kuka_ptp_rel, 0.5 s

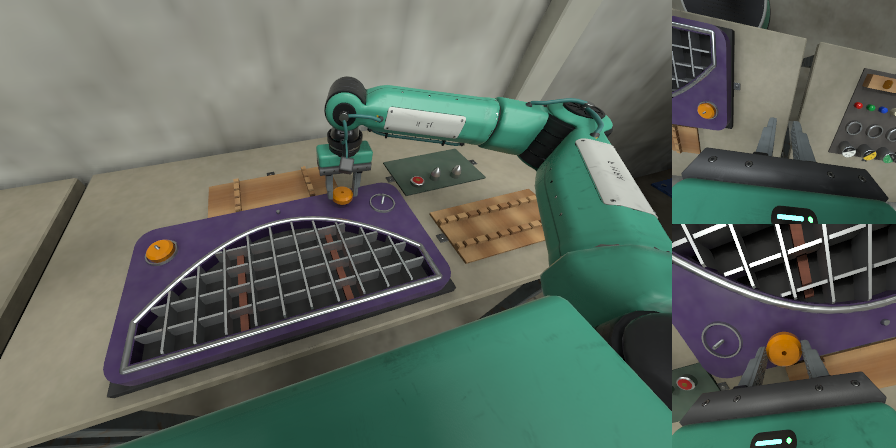R joints 89 42 -85 109 -89 94 -106, 546 -166 933, -1 1 -100, 11 99 1, 49. L joints 149 83 -121 113 -73 113 32, 413 483 1107, 0 0 -100, -1 100 0, 22. Torso joints 556. Base. Head -17 50. Camera 128 -21 1342, 61 -19 -77, -29 -96 0

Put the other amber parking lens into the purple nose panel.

R: PTP_REL {A1 2.08, A2 8.52, A3 0.97, A4 4.28, A5 2.71, A6 1.67, A7 -3.97}
R: GRIP(39.8)
L: PTP_REL {A1 -0.04, A2 0.02, A3 -0.03, A4 0.00, A5 -0.05, A6 -0.05, A7 -0.03}
